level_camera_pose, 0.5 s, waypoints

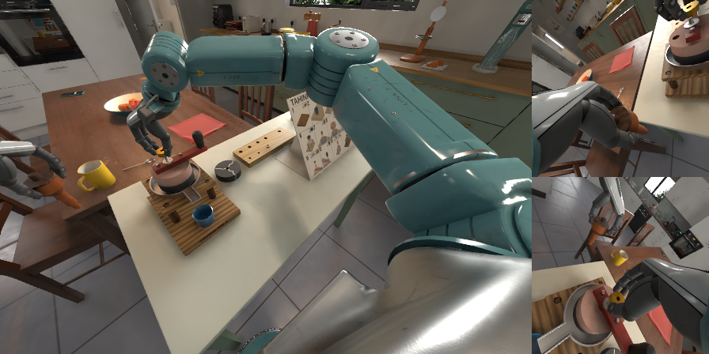R -265 271 360, -1 100 0, -95 -1 31, 22, tips 15 28 124, 22 64 125, 4 67 125. L -502 299 276, 0 100 0, 2 0 -100, 46, tips 15 -14 125, 21 -74 125, 4 -75 125. Base. Camera 492, 0 71 70, 100 0 0
R434568340499600500405499531022t500500500i500500500m500500500 L375575319500600500502500400046t500500500i500500500m500500500 B500500500

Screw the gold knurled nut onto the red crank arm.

R434571340499600500405499531008t502511498i499492498m500495499 L375575319500600500502500400031t501472494i499517496m500509498
